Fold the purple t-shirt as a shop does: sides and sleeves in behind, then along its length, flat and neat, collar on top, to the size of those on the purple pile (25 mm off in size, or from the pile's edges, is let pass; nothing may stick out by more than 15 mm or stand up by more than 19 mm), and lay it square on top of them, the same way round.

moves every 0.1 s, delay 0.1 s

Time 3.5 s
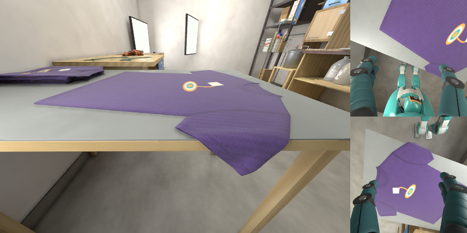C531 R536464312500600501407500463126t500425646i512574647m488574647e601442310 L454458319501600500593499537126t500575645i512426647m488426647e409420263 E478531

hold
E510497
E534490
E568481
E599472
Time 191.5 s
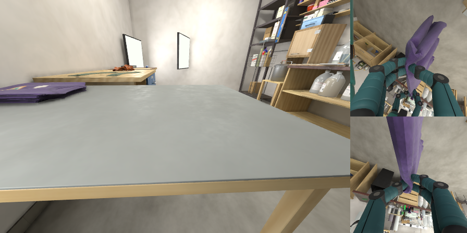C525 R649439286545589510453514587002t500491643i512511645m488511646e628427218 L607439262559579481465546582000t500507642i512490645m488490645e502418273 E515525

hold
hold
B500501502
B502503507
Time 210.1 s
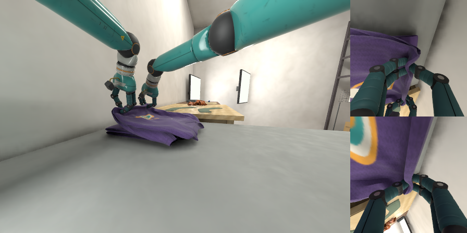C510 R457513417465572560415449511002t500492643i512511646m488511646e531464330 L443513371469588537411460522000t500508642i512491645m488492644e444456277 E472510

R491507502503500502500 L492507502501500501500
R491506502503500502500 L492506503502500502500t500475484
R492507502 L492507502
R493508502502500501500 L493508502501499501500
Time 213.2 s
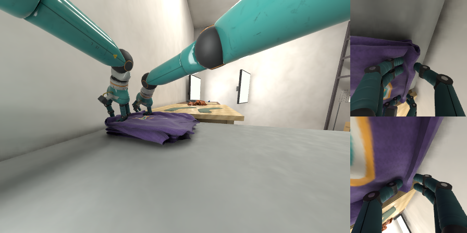C510 R450522419462565566417445507022t500479646i512518646m488518646e523472328 L436522373466585540413455519021t500520646i512481646m488482647e442461277 E472510

R500499500
R500498500t500494500i500503500m500504500 L500498500t500504500i500493500m500496500
hold
Rt500494500i500504500m500504500 L500499500t500504500i500493500m500496500
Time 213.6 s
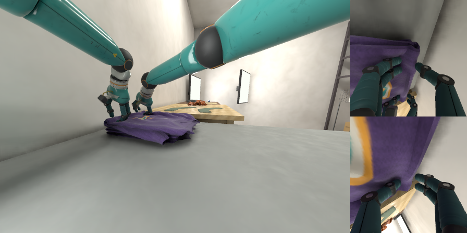C510 R450521419462565566417445507031t500474645i512522646m488522646e523471328 L436521373466585540413455519029t500523646i512476647m488478647e441461277 E472510

R500499500i500503500 L500499500i500495500
R500498500t500494500i500504500m500504500 L500498500t500504500i500494500m500496500
Rt500495501
R500499500t500494501i500504500m500504500 L500499500t500504500i500495500m500496500
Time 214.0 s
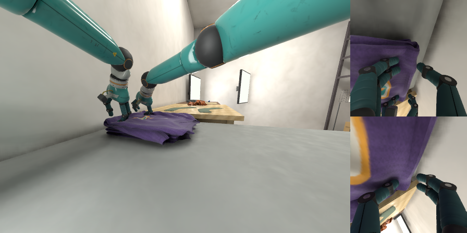C510 R450521419462565566417445507038t500470645i512525647m488525646e523471328 L436521373466585540413455519036t500526646i512471647m488475647e441460277 E472510

Rt500496501 L500499500
R501499500
Rt500499500 Li500499500
hold
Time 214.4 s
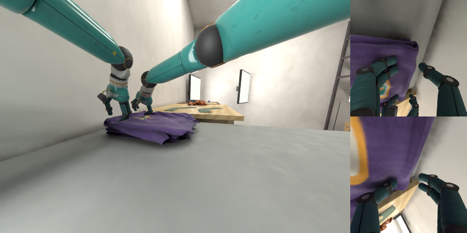C510 R450520419462565566417445507045t500467646i512529647m488529647e524471328 L436520373466585540413455519044t500530646i512468647m488471647e441460277 E472510

Rt500500499 Li500501500
Rt500501500
Li500502500
Li500502500
Rt500501500 Li500502500
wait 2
Rt500501500
L500499500
R500499500
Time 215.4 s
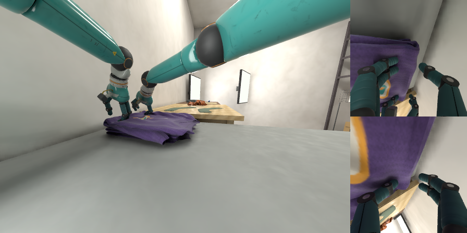C510 R450520419462565566417445507043t500470645i512529647m488529647e524471328 L436520373466585540413455519043t500530646i512471647m488471647e441460277 E472510

R501498500 L500499500
R502495500499501499500 L501498499
R504493499 L502496498
R505489498498500498500 L502494498499500499500
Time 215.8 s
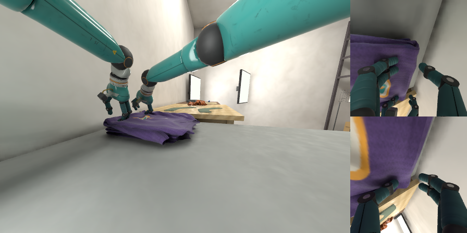C510 R451519419463566565417446508042t500470645i512529647m488529647e524469328 L436519372466585540413455519042t500530646i512471647m488471647e441459277 E472510

R508486498498500497500 L503493497
R509483498498501497500 L504492497499500498500
R511483497498501496500t500498500i500502500m500502500 L504491496498500498500t500501499i500499500m500499499
R513483496497500495500t500497500 L506489495498500498500t500502499i500498500m500498499
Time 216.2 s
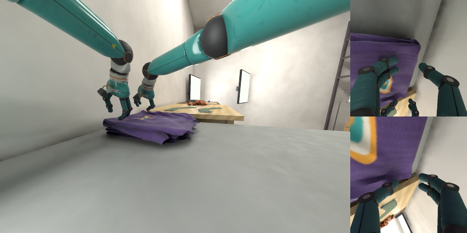C510 R455512418467570564414450510043t500470645i512529647m488529647e528464329 L438516371468587539411458520043t500531646i512471647m488471647e440456276 E472510

R516483497497498494500t500498500 L507488494498500498500t500501500i500499500m500499500
R519484497498495492500t500496500i500504500m500504500 L507487493498500498500t500504500i500496500m500496500
R522484496499492490500t500498500i500502500m500502500e517482502 L508486493498501498500t500502500i500498500m500498500
R524485496499490489500t500495500i500505500m500505500 L509487493497500497500t500505500i500494500m500494500
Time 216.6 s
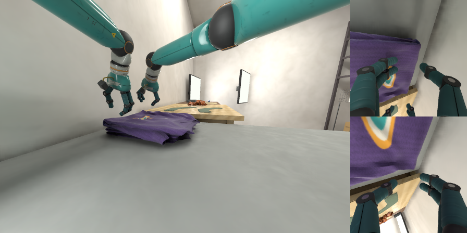C510 R461506416471574560409459507048t500467645i512532647m488532647e532460330 L440511369470588537411461521047t500533645i512468646m488469646e439453276 E472510

R525485497498490489500t500498500i500502500m500502500 L509488492497500497500t500502500i500498500m500498500
R526486497498491489500t500494500i500506500m500506500 L510488492497500497500t500506500i500494500m500494500
R526486497499491490500t500499500i500502500m500502500 L510488492497500497500t500502500i500498500m500498500
R526488496499490490500t500494500i500507500m500507500 L510489492496500497500t500506500i500494500m500493500
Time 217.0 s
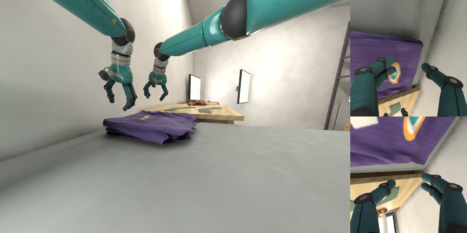C510 R472500415475580555404474494057t500462645i512536647m488536647e539453331 L445506365474591533409466523056t500537645i512464647m488464646e439448275 E472510

R527490497498490489500t500499500i500502500m500502500 L511489492497500498500t500502500i500498500m500498500
R527490497498491489500t500493500i500507500m500507500 L511489492497500498500t500507500i500493500m500493500
R527490496499491489500t500498500i500501500m500502500 L510489491497500497500t500502500i500498500m500499500
R526491496499491489500t500493500i500507500m500507500 L511489491496500497500t500507500i500493500m500493500
